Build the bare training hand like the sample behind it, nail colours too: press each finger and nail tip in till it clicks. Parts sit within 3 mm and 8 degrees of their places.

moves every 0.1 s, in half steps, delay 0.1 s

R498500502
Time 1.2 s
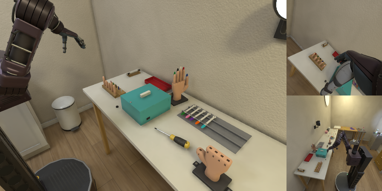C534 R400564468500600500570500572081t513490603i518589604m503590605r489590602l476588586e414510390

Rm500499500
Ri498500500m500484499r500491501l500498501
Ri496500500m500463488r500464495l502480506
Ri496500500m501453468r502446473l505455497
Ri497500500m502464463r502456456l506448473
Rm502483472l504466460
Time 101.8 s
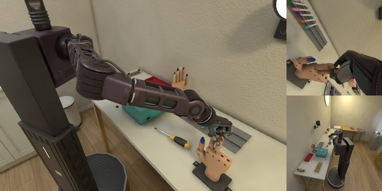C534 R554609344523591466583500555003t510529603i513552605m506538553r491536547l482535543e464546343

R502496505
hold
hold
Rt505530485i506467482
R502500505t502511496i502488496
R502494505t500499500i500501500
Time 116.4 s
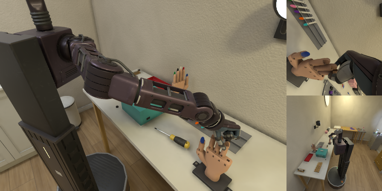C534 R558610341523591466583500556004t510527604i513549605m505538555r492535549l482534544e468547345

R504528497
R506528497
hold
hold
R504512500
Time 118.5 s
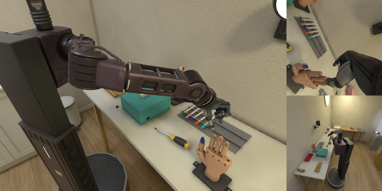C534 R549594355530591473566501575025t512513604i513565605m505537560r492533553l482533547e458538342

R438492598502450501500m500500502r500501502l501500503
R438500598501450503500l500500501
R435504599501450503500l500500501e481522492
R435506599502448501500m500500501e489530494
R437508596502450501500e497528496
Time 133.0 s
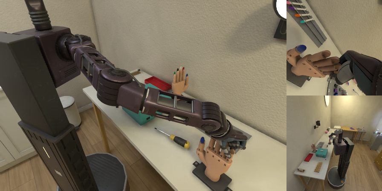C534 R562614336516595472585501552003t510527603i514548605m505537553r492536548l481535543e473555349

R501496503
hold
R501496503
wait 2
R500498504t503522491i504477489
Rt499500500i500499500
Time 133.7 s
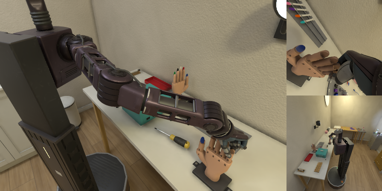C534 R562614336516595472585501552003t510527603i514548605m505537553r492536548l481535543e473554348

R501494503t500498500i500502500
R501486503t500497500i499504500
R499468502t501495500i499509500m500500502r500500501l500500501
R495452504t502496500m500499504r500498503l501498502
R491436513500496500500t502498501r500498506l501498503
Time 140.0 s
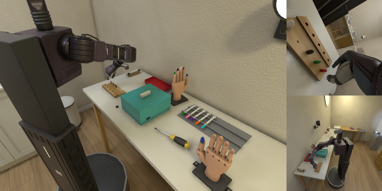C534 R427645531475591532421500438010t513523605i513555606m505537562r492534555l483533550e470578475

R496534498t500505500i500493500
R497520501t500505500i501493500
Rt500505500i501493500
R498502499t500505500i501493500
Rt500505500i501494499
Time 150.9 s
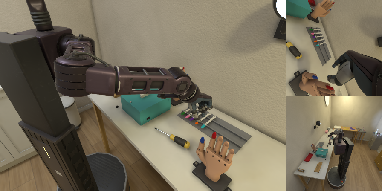C534 R537597369534591477551503586014t512521604i513558606m506536561r491534554l482533548e451542339

R434516598502442501500r500500501
R435518596502442501500r500500501l500500501
R436520597502442501500
R436522597502442501500l501500501e506536501
R436522597502442501500e518536505
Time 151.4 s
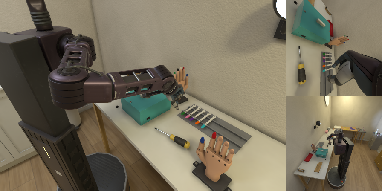C534 R522602391540591495507503600014t512521604i513558606m506536562r491534555l482532550e449549338

R435522599502440501500e528530508
R437522596502442501500e537522511
R437522596500442500500e545518513
R437524596500442500500e556516519
R438524594502444501500e568516530
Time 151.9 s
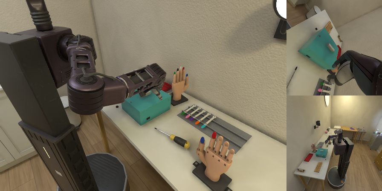C534 R506608416537591516455503589014t512521604i513558606m506536562r491534555l482532550e459555341

R437526596501444503500e579514538
R438526594499444502500e588508547
R438526594500442500500e595504560
R440528595502442501500e600506576
R440528595502444501500
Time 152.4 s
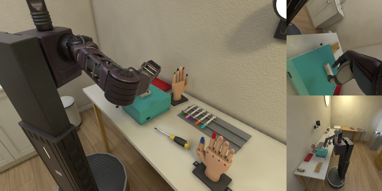C534 R489615441523591533416502555014t512521604i513558606m506536562r491534555l482532550e483557355

R440528595500444500500
R440528595500444500500
R440530595499444502500
R440532595501444503500
R440532595502444501500
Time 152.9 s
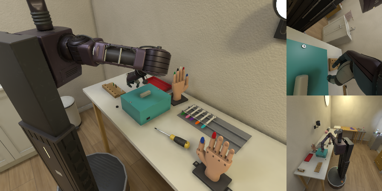C534 R472624469501592540400501502014t512521604i513558606m506536562r491534555l482532550e507552393

R438532594502444501500e521522659
R438534594500444500500e504534654
R439536592500446500500
R442538591502448501500
R444540583502452501500
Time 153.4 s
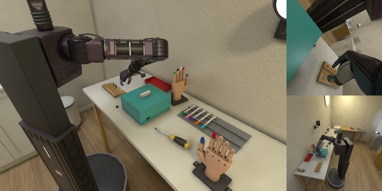C534 R458633491483592537409500458014t512521604i513558606m506536562r491534555l482532550e507559435

R453540566500460500500
R465538547500472500500
R481530526501484498500
R494520508
R498510499
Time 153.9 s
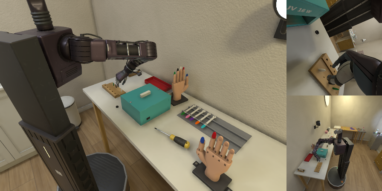C534 R450642502475592532421500438013t512521604i513558606m506536562r491534555l482532550e498567452

hold
hold
R498500499500500500500
hold
R498498499
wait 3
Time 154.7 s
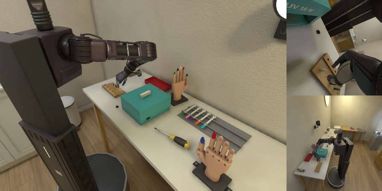C534 R450642502475591532421500438013t512521604i513558606m506536562r491534555l482532550e498567452

R497498496
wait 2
R498500499
hold
R498510499t500504501i500494500
R498526499
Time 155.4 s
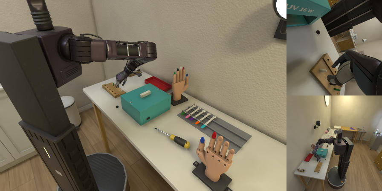C534 R450643501475591532421500438012t512522604i513557606m506536562r491534555l482532550e498567452

R498534499t500504500i500493500
R498526499t500506500i500493500
R497514501t500506500i501493500
Rt500505500i501493500
Rt500506500i501493499
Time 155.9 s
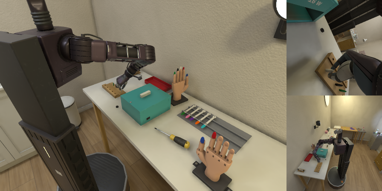C534 R450649501475591532421500438000t512529605i514547606m506536562r491534555l482532550e496571452

R498500499t500506500
Rt500506499i500498499
Rt501504498i501494498
Rt502508496i502490496m500500498r500500498l500500498
R498494499m500500497
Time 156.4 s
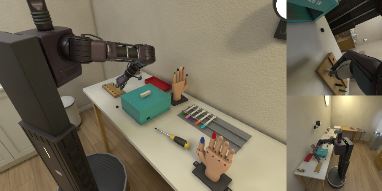C534 R450649501475591532421500438000t512531605i514542605m506536562r491534555l482532550e496571452

R498486499t501510497i501493498r500500497l501500498
R502466496500502500500t500510497i500495498m500500497l501500498
R510444490500508500500
R525430475500518500500t502510497m500500497r500500498l500500498
R544426456500530500500
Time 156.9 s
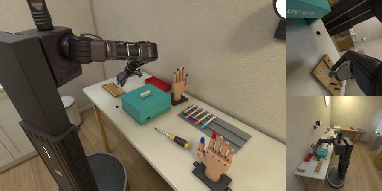C534 R453638499478591534417500444000t512530605i514541605m506536557r492534552l483533547e501564446

R562432440500538500500
R568440432500544500500m500501498r500500498l500501499e538452379
R569446430500546500500
R567450430500548500500
R569454426499548502500
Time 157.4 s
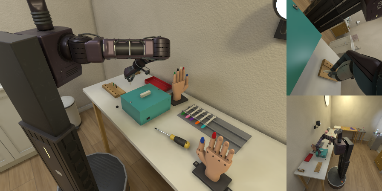C534 R472622482493591540402501481000t512530605i514541605m506537555r492534550l482533545e510553414

R570458424499548502500i501496499r500501499l500501499
R569460422500550500500
R568460421498552499500
R566462420498552499500
R567464418498552499500t502510497i500494498r500501499e435514384
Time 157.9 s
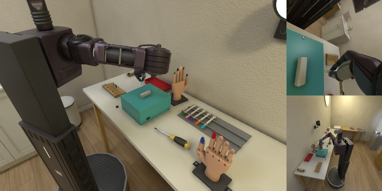C534 R491612461511591539404500527000t512531605i515543605m506537555r492534549l482534544e501552378

R565466417500552500500e431514397
R563468416500552500500e427514408
R563468416498552499500e428512423
R562468415498552499500
R560470414500552500500
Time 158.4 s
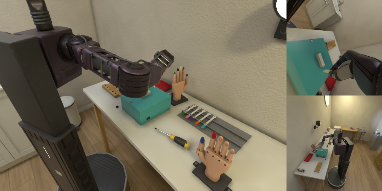C534 R510602435529591528430500571000t512532605i514543605m506537555r492535548l482534544e482555355

R559472411500554500500
R556474412498554499500e443494463
R556474412498554499500e448498470
R555474409500554500500
R553476406500554500500
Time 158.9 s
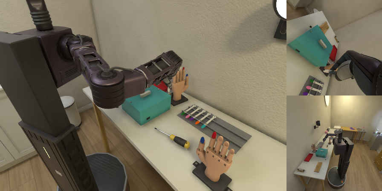C534 R525596413538591513468500595000t512532605i514543605m506537555r492535548l482534544e466553345

R550478407498552499500
R548478406498552499500e471484487
R548478406498554499500e474486489
R548480403498554499500e478488490
R545482404498554499500
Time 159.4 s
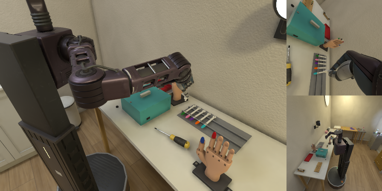C534 R538590386540592493516500599000t512532605i514543605m506537555r492535548l482534544e458549341

R543486403498554499500
R541488399498554499500
R539492398498552499500
R538498400500552500500e507486504
R536504404500552500500e515492506
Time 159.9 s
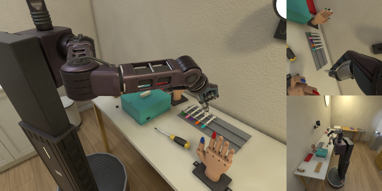C534 R549588358532592476560500580000t512532605i514543605m506537555r492535548l482534544e457543341

R529514416498544499500
R519526440498532499500
R512532465498518499500
R506526489498508499500
R502516501
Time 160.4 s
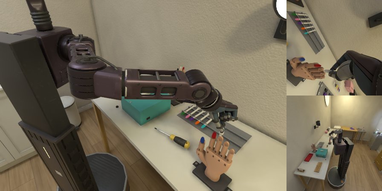C534 R554594343525592468579500562000t512532605i514543605m506537555r492535548l482534544e460544342

hold
R497500505
Rt503509497
hold
hold
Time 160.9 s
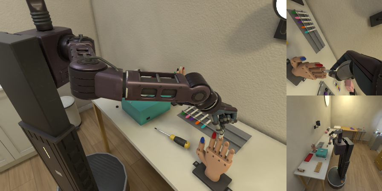C534 R553595343525591468579500562000t513532605i514543605m506537555r492535548l482534544e460544342

hold
R499500506
hold
R500498504
hold
hold
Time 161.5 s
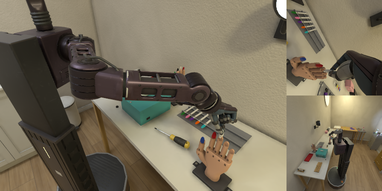C534 R554595343525591468579500562000t513532605i514543605m506537555r492535548l482534544e460544342

hold
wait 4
R503508506501510503500
R508518506500518504500
R506518506498514504500
R502512505499506502500
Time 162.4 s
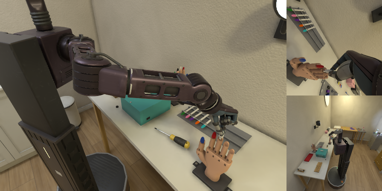C534 R555597344520592466584502555000t513532605i514543605m506537555r492535548l482534544e462541343

R498508504
R498506504
hold
hold
hold
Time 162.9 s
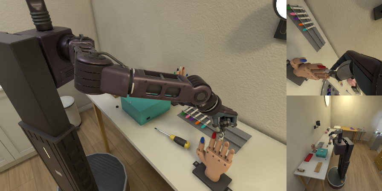C534 R555599344520592466584502554000t512532604i514543606m506537555r492535548l482534544e463542343

hold
R499508502500504500500t503511497i502491497
R499512502500506500500t504516494i503486494
R499516502t504517493i503484493m500500499l500500499
R502518501499502502500r500501499
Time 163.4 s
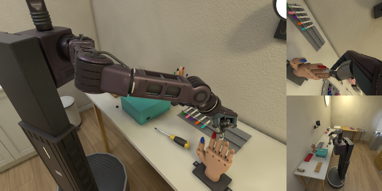C534 R555600344519592465585502552000t512533604i514543606m506537554r492535548l482534544e463541343

R502514501m500501498l500501499
hold
hold
R499504502
R498498504
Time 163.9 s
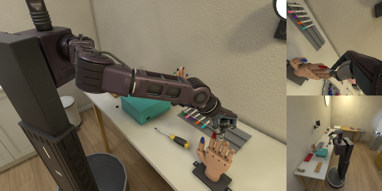C534 R555600344518592465586502552000t512533604i514543605m506538553r492536547l481535543e464541344

R498498504500500500500
R498498504
hold
R498498504
hold
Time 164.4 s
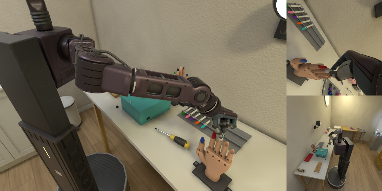C534 R555600344518592465586502552000t512533604i514543605m506538553r492536547l481535543e463541343

hold
R499500502t502509497i501492497
Rt499500500i500499500
R498494504t500498500i500502500e498506499
R497488505t500496500i499504500e498502499
R496476507500498500500t501490500i499512499m500499502r500500501l500500501e498496499
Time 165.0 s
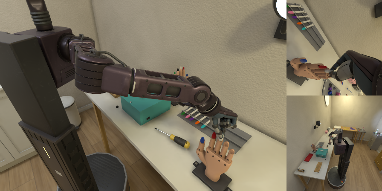C534 R555599344518592465586502552000t512530604i514544606m506538553r492536547l481535543e463541343

R489468517500492500500t501486499i499518498m500500505r500500503l501498504e490492497
R470476543500478500500t500492500i499513498m500500505r500499504l500499503e473496490
R450488571500464500500t500498500i499506500m500498504r500498506l501498504e458504484
R438500589500454500500i500500501m500499504l500500503e457514484
R433508596500448500500i500498501m500500502l500500501
